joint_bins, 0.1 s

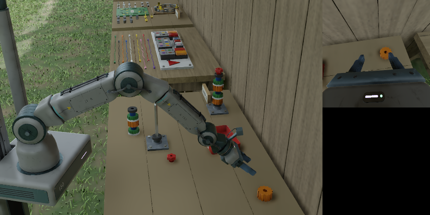R joints -15 60 1 76 6 -5 -6, 815 212 120, 72 20 -66, 26 -96 0, 72. Torso joints 592. Base. Camera 787 -1048 1006, -21 86 -46, 97 23 -3

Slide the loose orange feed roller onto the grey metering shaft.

130 128 127 127 128 128 129 167 128 128 128 128
